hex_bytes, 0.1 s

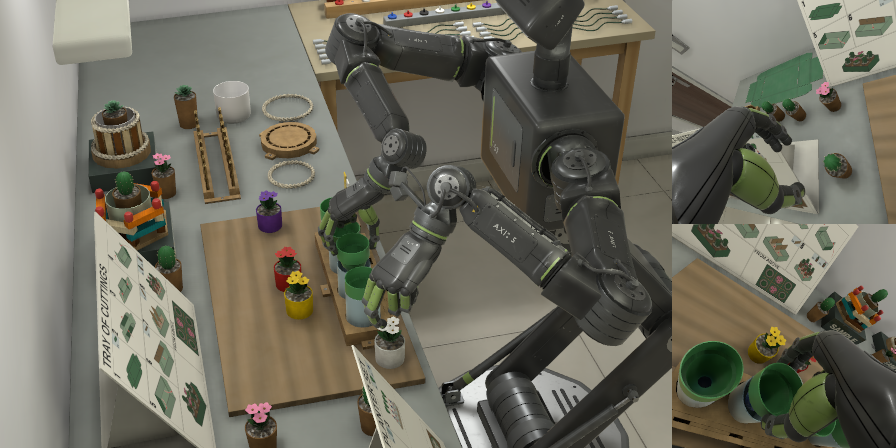R -13 1146 1500, 1 100 -2, -100 1 -7, 57, tips 14 8 124, 24 80 125, 6 80 125, -10 42 56, -22 42 51. L 52 1037 1186, 0 100 0, 78 0 63, 47, tips 15 -16 124, 24 -78 125, 6 -77 125, -10 -40 66, -21 -39 59. Base. Camera 1301, -2 59 81, 100 4 0

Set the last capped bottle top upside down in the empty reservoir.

802800821800800800911800800800800800800800800800800800800800800800800800800800800800833800800800800800800800800800800800800800800800800800800
